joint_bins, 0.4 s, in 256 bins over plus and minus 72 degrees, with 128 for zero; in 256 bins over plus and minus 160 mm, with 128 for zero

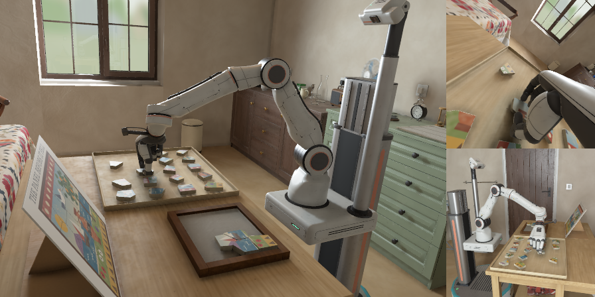R joints 16 26 92 -64 70 80, 628 -297 14, 0 -3 -100, -3 -100 3, 18, tips 24 38 154, 24 94 156, 9 61 102, -14 57 91, -30 56 82. Torso joints 324. Base. Camera 931 988 529, -42 -86 -30, -90 43 7

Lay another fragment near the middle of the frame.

128 126 127 128 131 125 7 129 130 127 129 126 127 128 128 124 128 128 124 128 129 125 128 128 128 128
